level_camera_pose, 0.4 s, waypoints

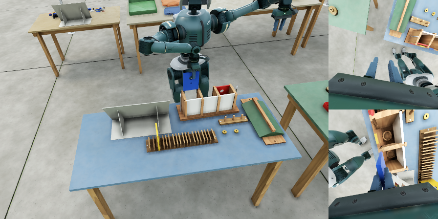R 147 911 1255, 0 100 0, 15 0 -99, 9. L 693 674 1401, 1 100 0, -99 1 -17, 30. Base. Camera 1203, -4 69 72, 100 5 0
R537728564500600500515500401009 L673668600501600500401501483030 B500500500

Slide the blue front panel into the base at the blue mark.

R537730564500600500515500401000
